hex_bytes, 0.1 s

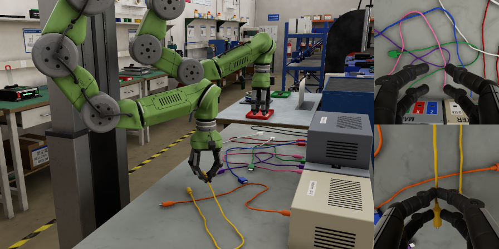R 52 424 997, 0 100 -1, -98 0 -18, 0, tips 19 -4 146, 18 5 146, -18 11 145, -18 -11 145. L 283 297 1340, 0 100 0, 41 0 91, 22, tips 18 19 146, 18 -19 146, -18 -19 146, -18 19 147. Base. Camera 487, 0 25 97, 100 2 0

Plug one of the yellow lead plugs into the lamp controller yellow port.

800800800800800800FEC8008008008008008008008008008008008008047FD7FD800800800D2F800800800800800800800800800800800800800800800
